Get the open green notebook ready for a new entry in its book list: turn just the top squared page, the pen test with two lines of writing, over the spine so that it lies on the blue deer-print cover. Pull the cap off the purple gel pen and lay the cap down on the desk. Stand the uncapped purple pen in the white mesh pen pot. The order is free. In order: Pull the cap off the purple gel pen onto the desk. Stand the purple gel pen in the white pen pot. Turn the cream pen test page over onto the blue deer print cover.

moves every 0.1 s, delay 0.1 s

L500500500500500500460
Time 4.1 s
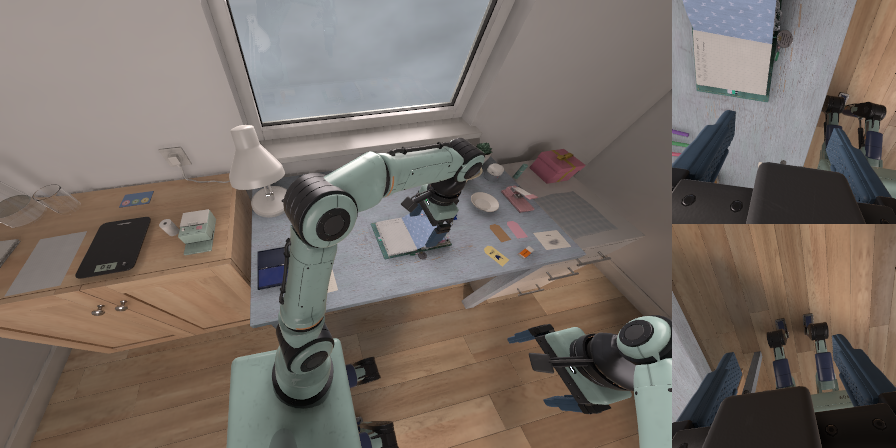C553 R598633259500600500520500402094e547573204 L560627340500600500520500402094e494564305

R499501505501501500500 L498503503500500500460
R496503512503501500500 L494507509500500501460
R490507527508503500500 L487516520499500503460
R484512543513505500500 L479525531499500505464
R479516558517507500500 L472534540499499506500
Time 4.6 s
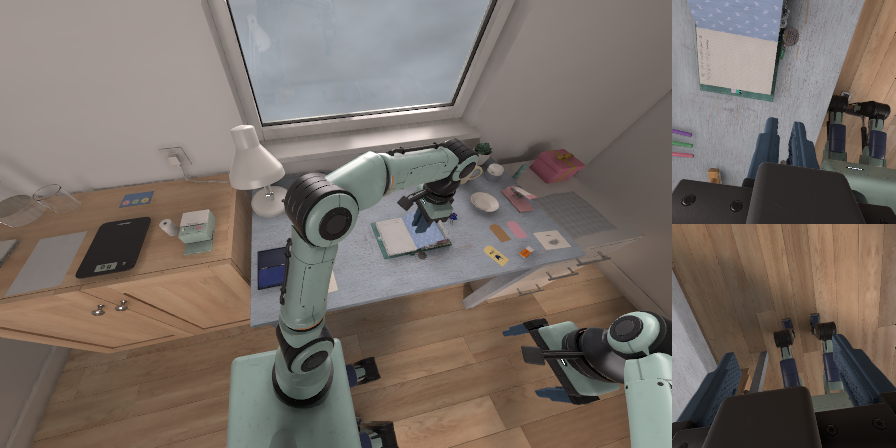C553 R596635266500600507517507402094e547574205 L557632345497600499520500402000e495565306

R476517566519507501500 L469539545499499506500
R475517569520507501500 L470545544499499506500
R475517570521508501500 L473551540499500507500
R475517571521508500500 L477555532499500507500
R474517571521508500500 L481556526499499506500
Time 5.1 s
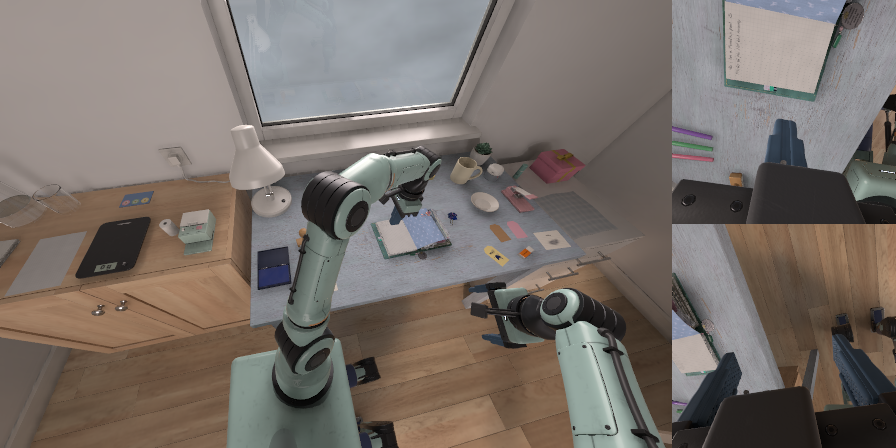C553 R586642294502594534507534406094e546575211 L545651362488599497521500402000e502570313

R474517570521508500500 L486547518499499505500
R475516570521508501500 L491533512
R475518569521508501500 L495519506500500502500
R476519569521508500500
R477523566521508500500
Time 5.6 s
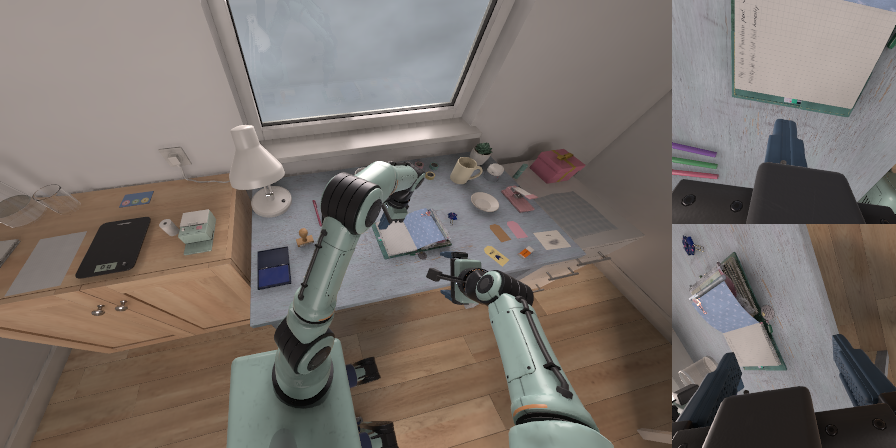C553 R577648320506582557497557418094e546578219 L542664367483599496522500402000e507574317

R478525563520508500500
R482523552518507500500
R486518539514505500500
R492511524509503500500
hold
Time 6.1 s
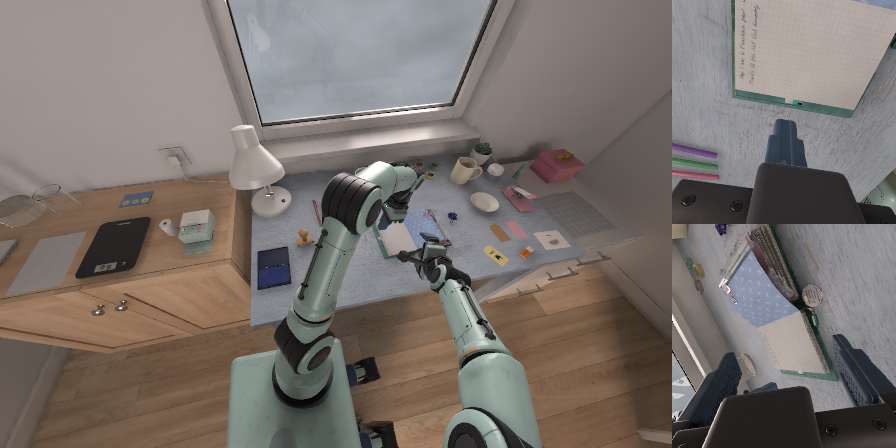C553 R568658342512566575490575435094e543586234 L541664367483598496522500402000e508574317

hold
hold
hold
R500502501 L501501501
R500508502 L503508503
R501514504 L506516505
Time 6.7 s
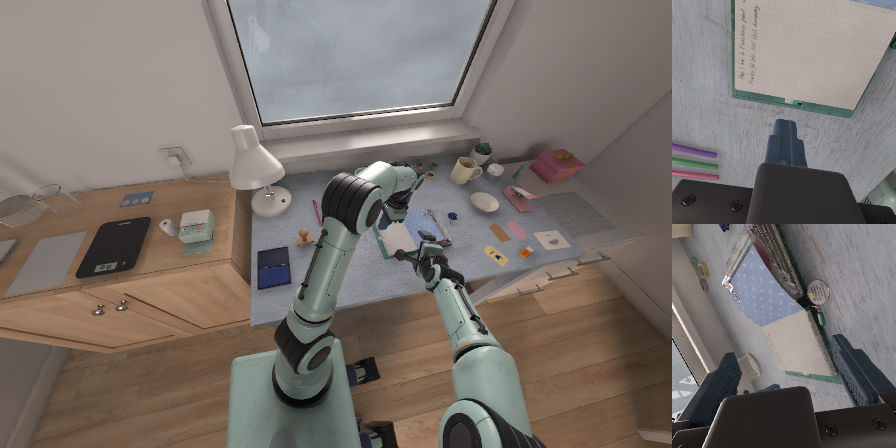C553 R568659344512564576489577437094e543587235 L542665367483598496522500402000e508575318

R501518504 L508526508
R501518504 L509530509
R501513503 L507525507
L504516504
hold
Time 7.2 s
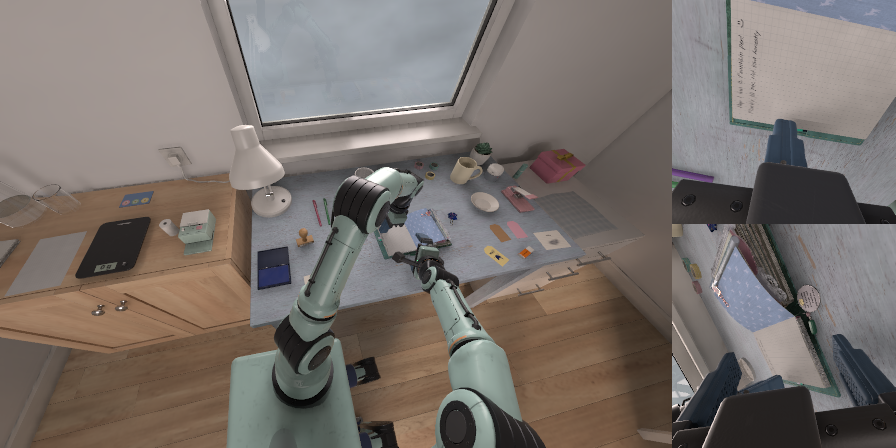C553 R569665345512564575489576436094e544590237 L545674370483598496522500402000e513580321

L500503500
hold
hold
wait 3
L500502500
L500503500
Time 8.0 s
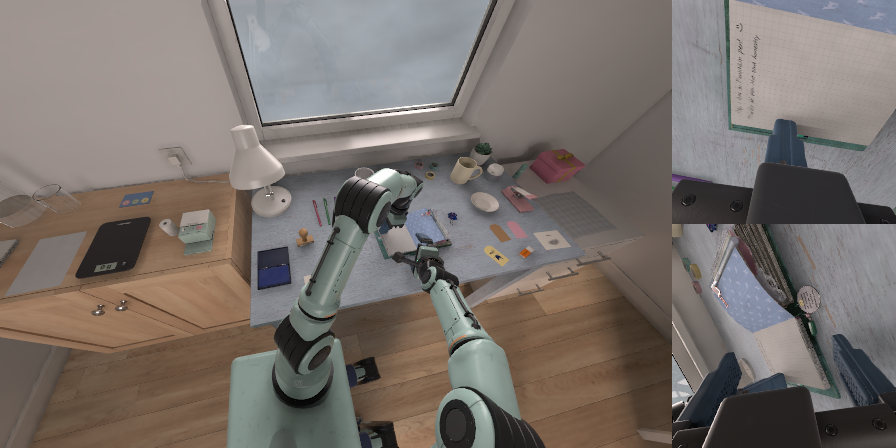C553 R569665345512564576490577436094e545591237 L545675370483598496522500402000e513580322

L500504500
L500503500
L500503500
L500504500
hold
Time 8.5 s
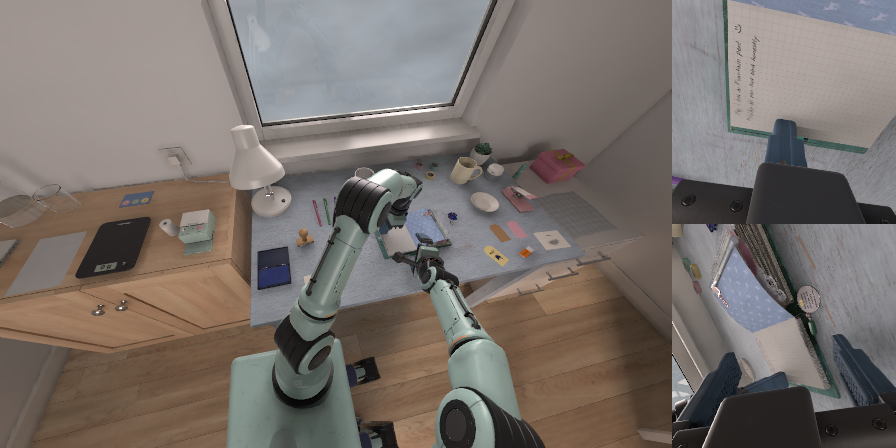C553 R569665345512564576490577436094e545591238 L545676370483599496522500402000e514581322

L500500500
hold
hold
hold
hold
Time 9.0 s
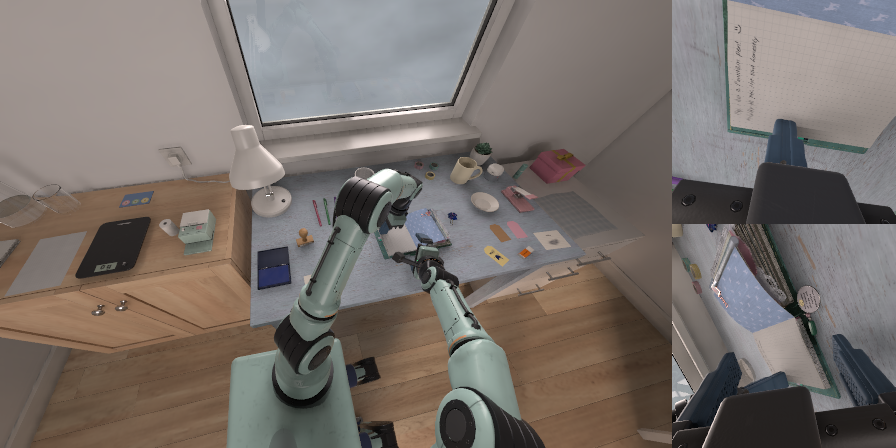C553 R569665345512564576490577436094e545591237 L545676370483599496522500402000e514581322

hold
hold
L501500500
L503500500
hold
hold
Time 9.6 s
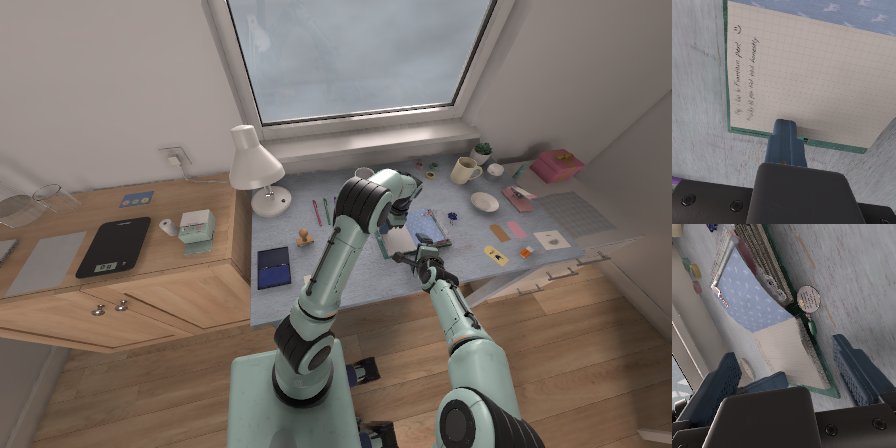C553 R569665345512564576490577436094e545591237 L545676370483598496522500402000e514581322

hold
hold
hold
hold
hold
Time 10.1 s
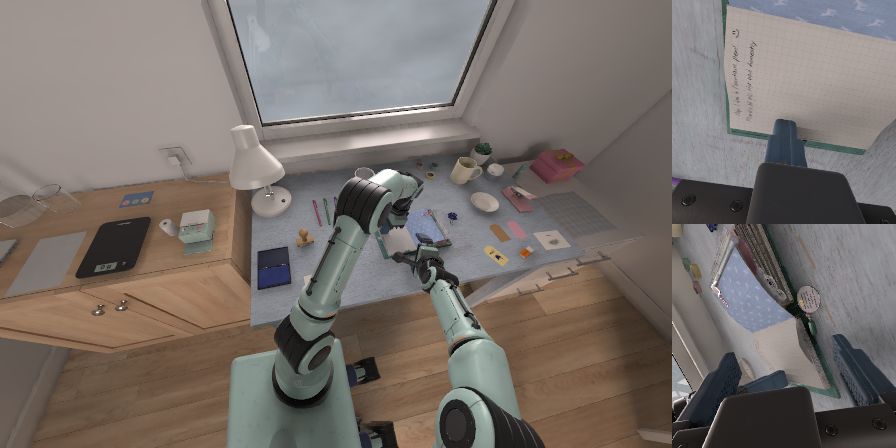C553 R569665345512564576490577436094e545591237 L546676370483598496522500402000e514581322

R500500501
R500501508
R500503516
R500505524
R501505529
R501504526
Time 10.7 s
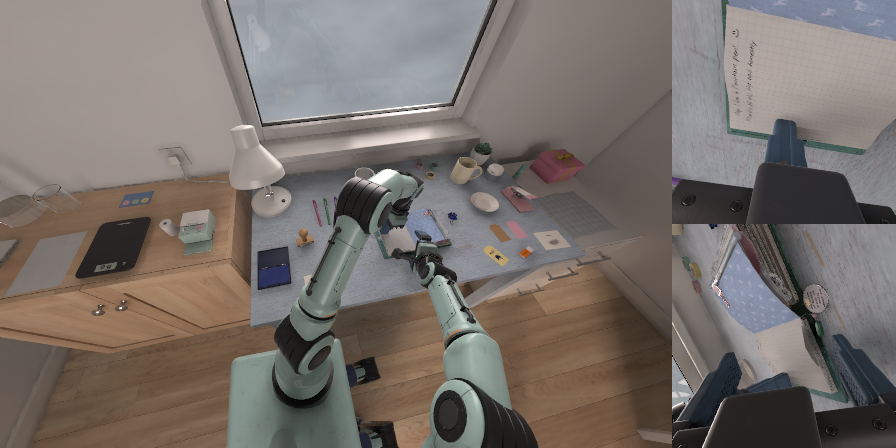C553 R569666350512564576489576436094e544594241 L546676370483598496522500402000e514581322

R501502521
R501500514 L499498500
R500498509 L497495500
R500494507 L489487500
R499490505501501500500 L480481500500499500500
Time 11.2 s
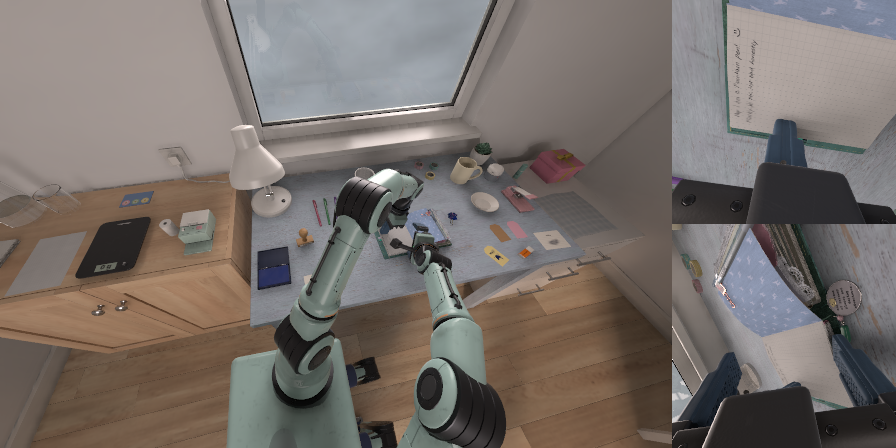C553 R569666358512565575490576436094e542600247 L545675370483598496522500402000e513580322

R500482505504501499500 L474478501502495498500
R502475505506502499500 L473481502504490497500
R509472505509503498500 L476486504507484495500
R515473505510504498500 L479490505508480494534
R519480504510504498500 L481492506509478493500
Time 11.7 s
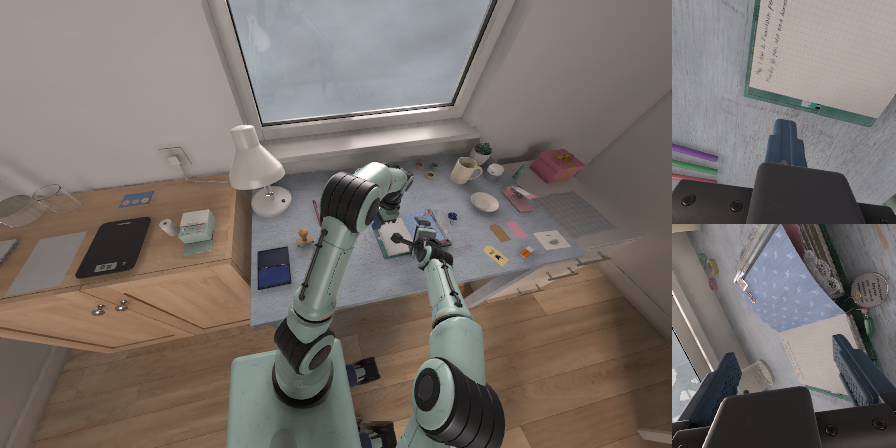C553 R570659360514560579489580441094e541598246 L536668371486599499530503405000e506574318

R518487503508503499500 L482493506510477493500
R513494501 L482493506510477493500
R507497500502501499500 L482493506510477493500
R502499500 L482493506510477493500
L481493507510478493500
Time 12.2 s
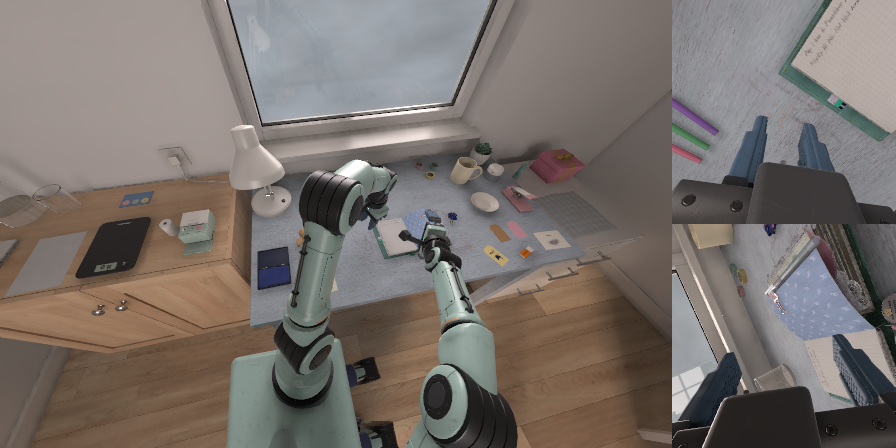C553 R576654361518552584488586450094e544598244 L529665373495599509560511420034e498569313

L481493507510478493500
L481494507510477493500
L481496507509477493500
L480499507509477493500
L479500507510478493500
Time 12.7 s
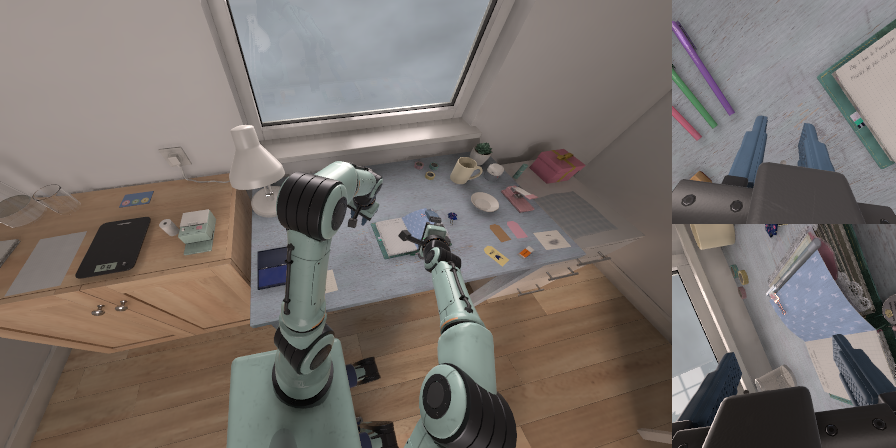C553 R576653361519551584489586450094e543598245 L521663376500597523583513446034e491565307

L479501506510478493500
L479500506510477493500
L480500506510477493500
L479500507510477493500
L479501507510478493500
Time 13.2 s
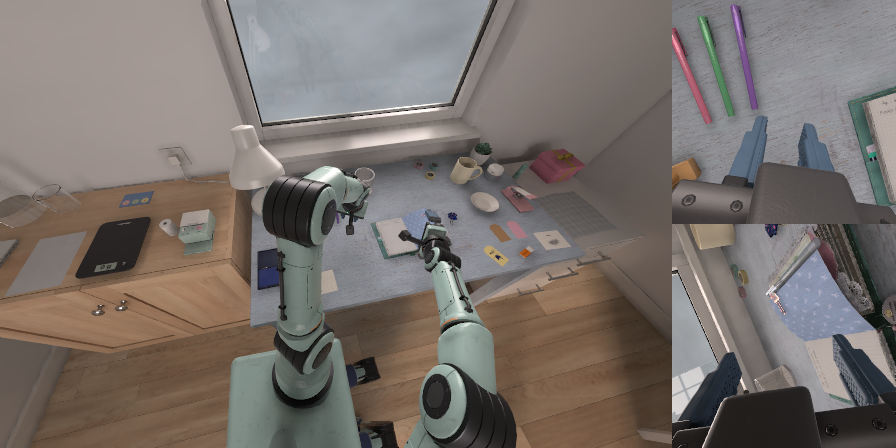C553 R576653361519552584489586450094e543598245 L512663379500593536597509477034e487563303

L479501506509479493500
L481501505508480493500
L487500504506485495500
L492500502504491497500
hold
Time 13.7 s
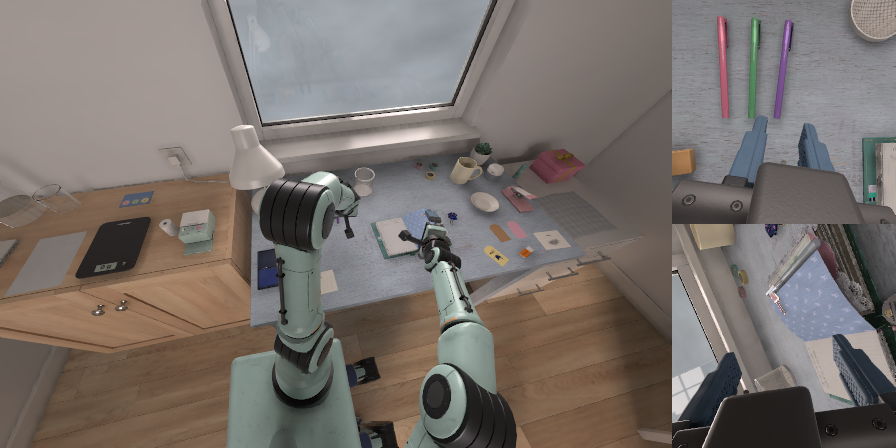C553 R576653361519552584489586450094e543598245 L504663381496588547600501507034e487562301

hold
hold
hold
L499508505
L498518510
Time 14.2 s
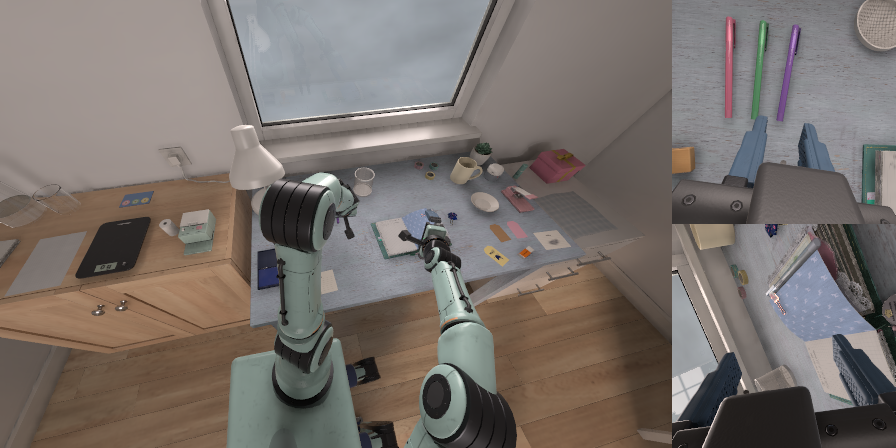C553 R576653361519552584489586450094e543598245 L503663381495587548600500510034e487562301

L497529516
L497536518500501500500
L498534515
L498528509
L499518504
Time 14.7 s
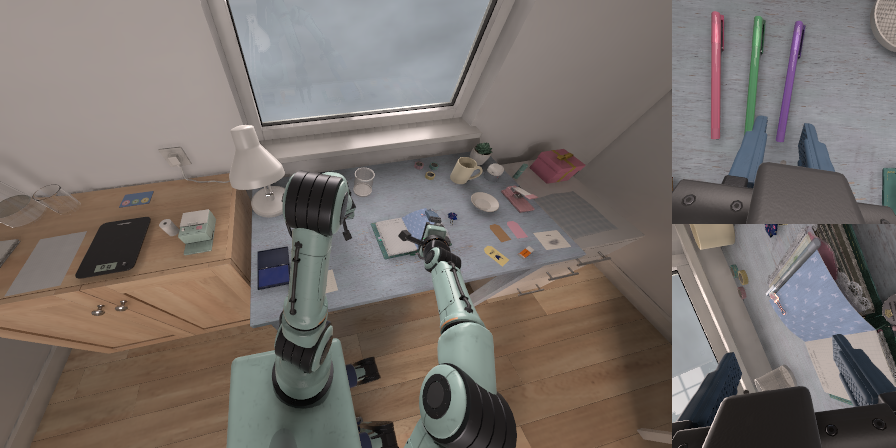C553 R576654361519552584489586450094e543598245 L502675387496587548600500509034e492566310

hold
L501504501
hold
hold
L500500500500500500466
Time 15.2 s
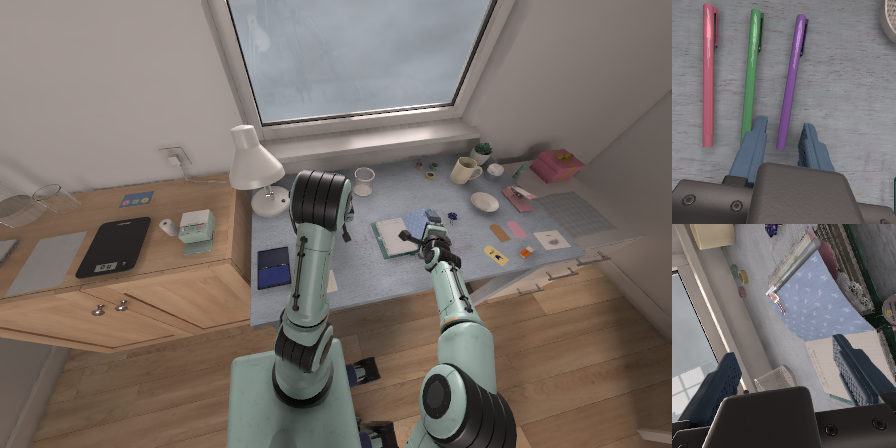C553 R576653361519552584489586450094e543598245 L502679388496587548600500509034e494569314

hold
hold
hold
hold
hold
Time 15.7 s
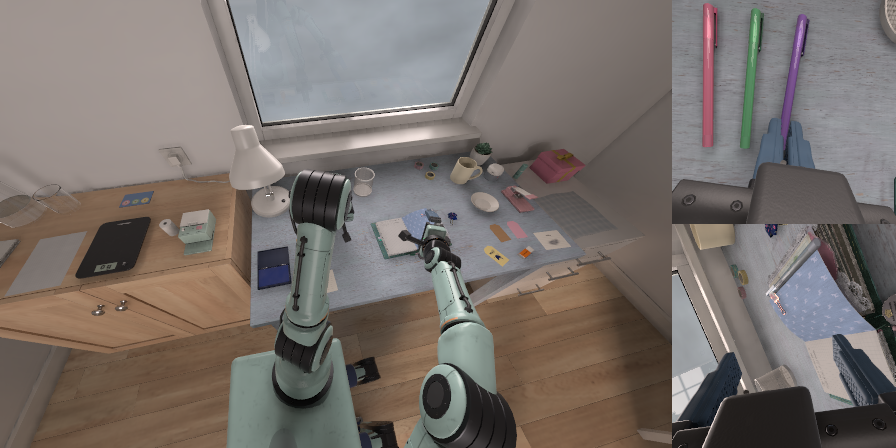C553 R576653361519552584489586450094e543598245 L502679388496587548600500509008e494569314

hold
hold
L500496500
L500491500
L501484499499503500500
L502480497498507500500
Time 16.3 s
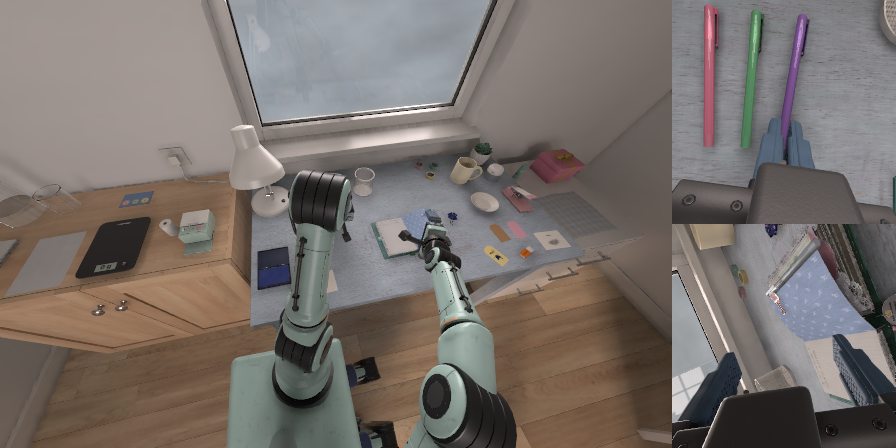C553 R576653361519552584489586450094e543598245 L502678388496587548600500509008e494568313

L503481495497512500500
L504484493496516500500
L505487492495519501500
L507488491495522500500
L508488490494524500500
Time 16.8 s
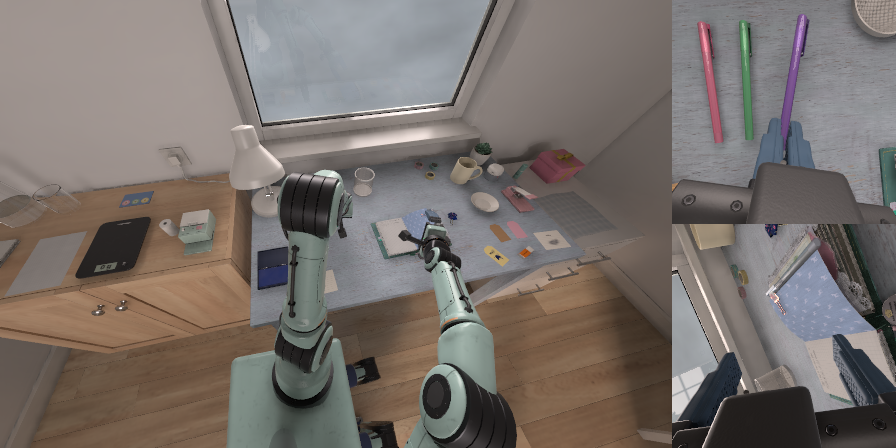C553 R576653361519552584489586450094e543598245 L503671386503590544600500493008e491565308

L508487489494526500500
L508487488493526500500
L507487488493526500500
L507487488493526500500
L507487488494525500500
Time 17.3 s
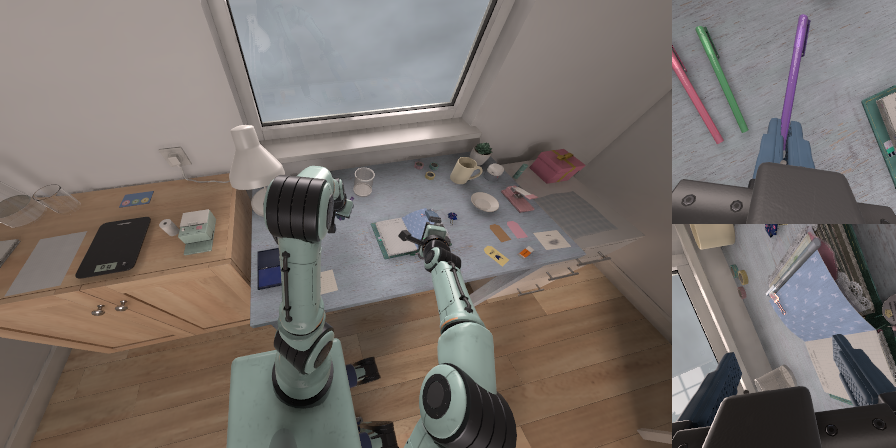C553 R576653361519552584489586450094e543598245 L507665381518593531590498456008e486563305

L507486488494525500500
L506487487494525500500
R500500500500500500460 L506487487493525500500
R500500500500500500460 L505487487493525500500
R497500499500501501460 L505487487493525500500
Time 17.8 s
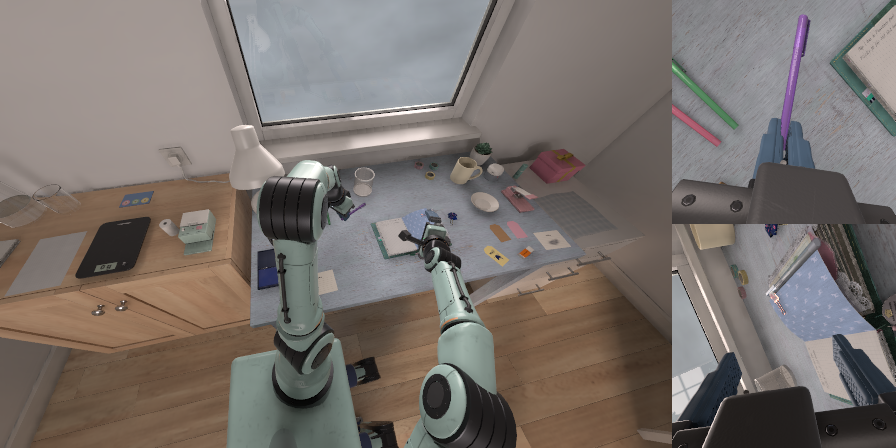C553 R576653361519552584489586450076e543598245 L509659376526595514569492428008e485563305

R492500496500501502475 L505487487494525500500
R482499491500502504500 L505488486494525500500
R473498486501503505500 L506490485494525500500
R466497482501505507500 L506492483493525500500
R463498479501505507500 L506493483493525500500
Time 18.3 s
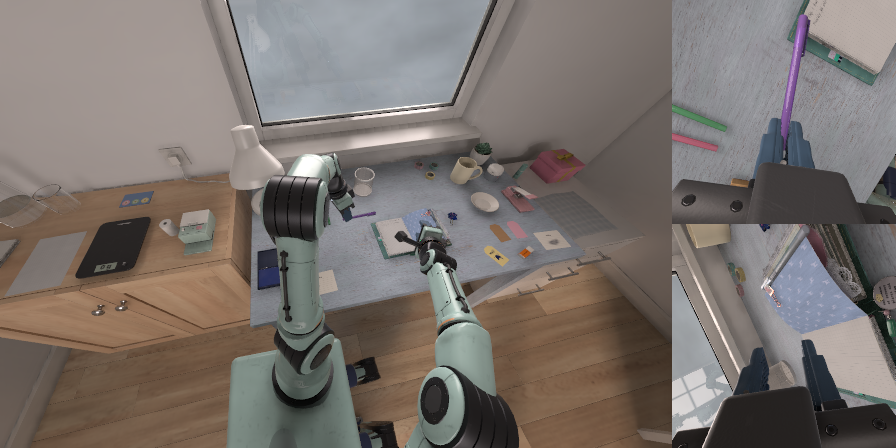C553 R571653359519552583485585450036e541594243 L511655371528596498542486410008e486564306

R461498478501506508500 L506493483493525500500
R461499478501505508500 L506493483493525500500
R460499478501505508500 L506493483493525500500
R461499478500505508500 L505493482493525500500
R461498478500506508500 L505493482494525500500
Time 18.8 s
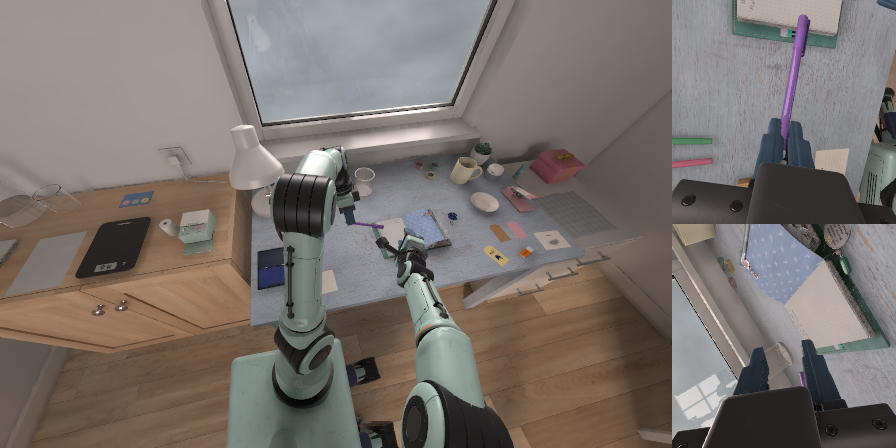C553 R555652350519552583472584453036e531582239 L514652364524595479508477403008e489565309

R461498479500506508500 L505493483494525500500
R464499480501505507500 L504494485494523500500
R471499484501504506500 L504495488495519500500
R480499489 L502496491497513500500
R488499494 L501498495498507500500
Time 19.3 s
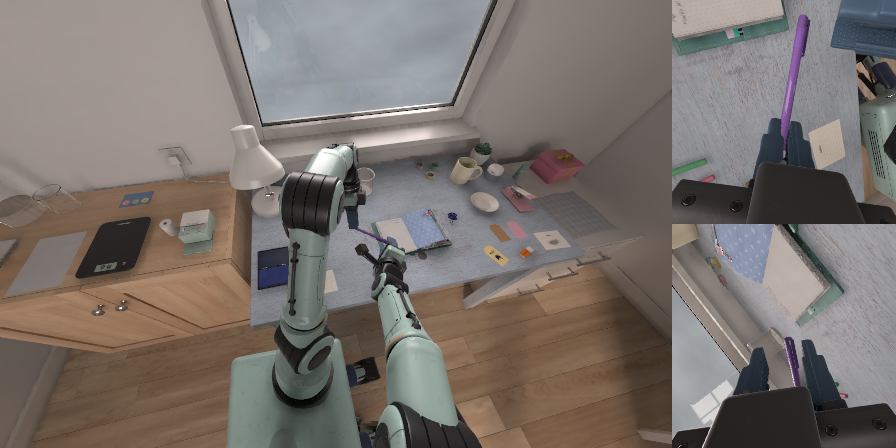C553 R539652341520554582459581457036e520574234 L516649357513592464474468409008e492566310

L500499498
hold
hold
R501504506
R503508511 L500500500
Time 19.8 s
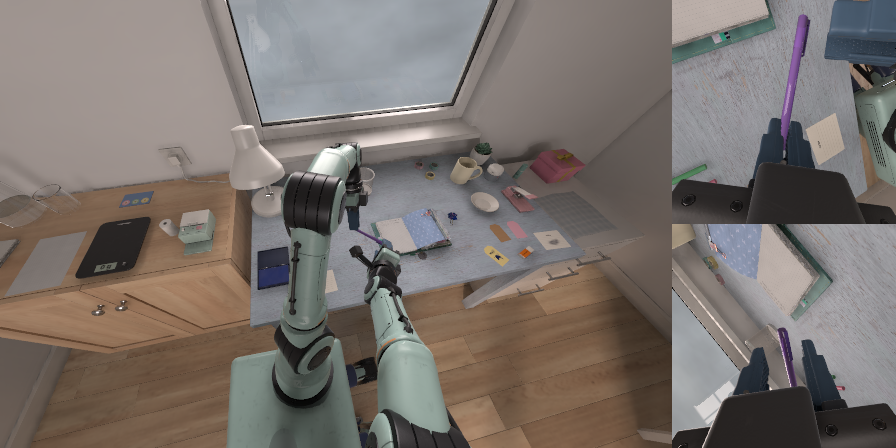C553 R537652340520554582458580457036e518573234 L516648356512592462470467411008e492566311

R504512516e497512517
R505513517e496513518
R503509514500501500500e497510514
R502505509e499507508
hold
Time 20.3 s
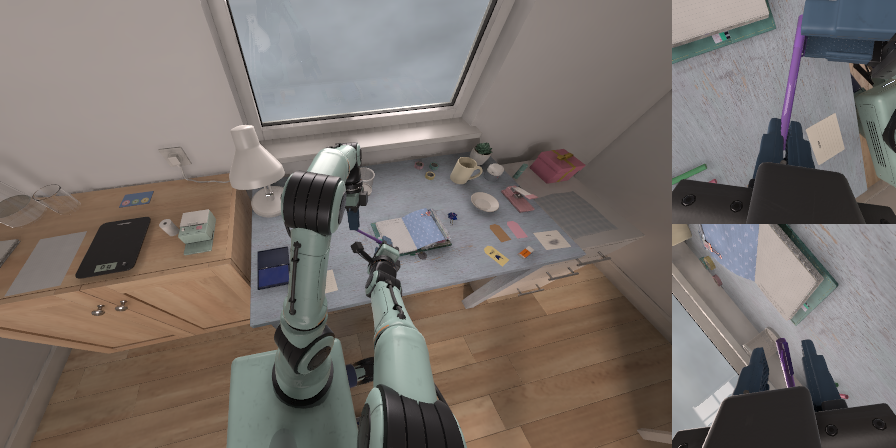C553 R539655345520554582458580457036e518577239 L516648356512592462470467410008e492566310

hold
hold
R499500500500500500464
hold
hold
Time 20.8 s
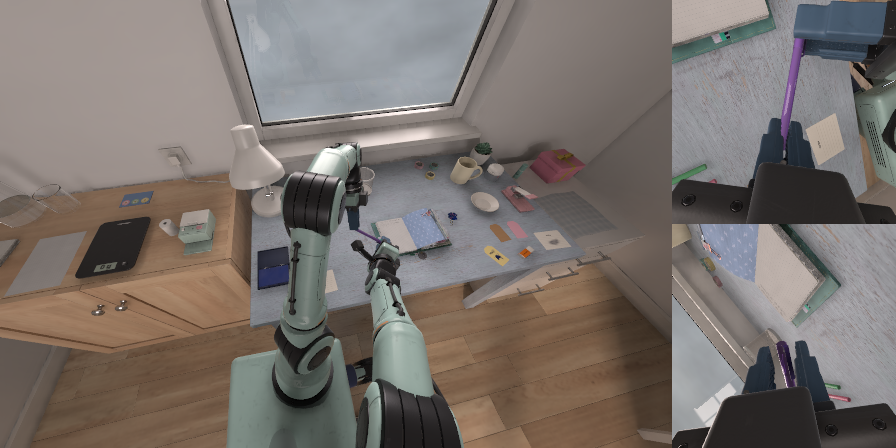C553 R539656346520554582458580458011e518578240 L516648356512592462470467410008e492566310

R500500500
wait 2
L500500500
R502501499 L498499501
R505502498 L495498502
R510503495 L490497504
R514504493 L486496506
